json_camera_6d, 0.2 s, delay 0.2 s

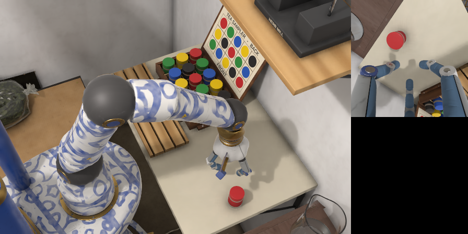R 152 129 1244, 10 53 84, -64 -61 46, 49, tips 0 -32 146, 28 16 146, -28 16 146. Base. Camera 2054, 1 -57 -82
{"arm": {"position": [0.152, 0.129, 1.244], "rotation": [-0.759, 0.587, -0.282, -0.643, -0.609, 0.464], "gripper": 0.049, "thumb": [0.000, -0.032, 0.146], "index": [0.028, 0.016, 0.146], "middle": [-0.028, 0.016, 0.146]}, "base": [0.000, 0.000, 0.000]}

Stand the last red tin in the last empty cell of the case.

{"arm": {"position": [0.164, 0.190, 1.217], "rotation": [-0.760, 0.585, -0.283, -0.643, -0.609, 0.465], "gripper": 0.049, "thumb": [0.000, -0.032, 0.146], "index": [0.028, 0.016, 0.146], "middle": [-0.027, 0.016, 0.146]}, "base": [0.000, 0.000, 0.000]}
